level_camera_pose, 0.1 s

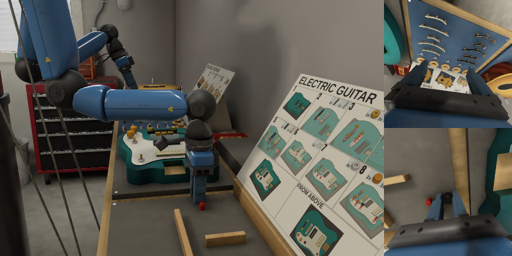R 19 375 697, 0 100 0, -20 0 98, 25. L -248 204 1315, 35 93 12, -33 0 94, 94. Base. Camera 1260, 0 28 96, 100 -1 0
R505594424500600500480500598025 L438551579535593512467500594094 B500500500

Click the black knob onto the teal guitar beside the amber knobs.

R505594424500600500480500598015
